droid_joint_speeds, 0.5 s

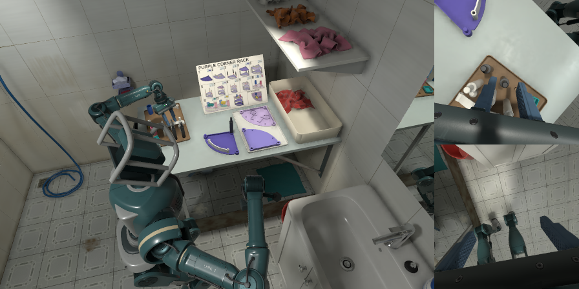R joints 107 52 -85 117 -72 101 -104, 380 -202 182, 0 0 -100, -17 -98 0, 110. L joints 70 121 -66 110 -58 88 -78, 238 498 145, 13 -33 -94, -94 -34 -1, 35. Torso joints 348. Base. Camera 118 -654 1165, 21 64 -74, 93 -37 -6

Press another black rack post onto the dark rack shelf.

[0.00, 0.00, 0.00, 0.00, 0.00, 0.00, 0.00, 0.00, -0.02, 0.00, -0.12, 0.03, -0.05, -0.11, -0.03, 0.69, 0.000, 0.000, 0.000, 0.000]
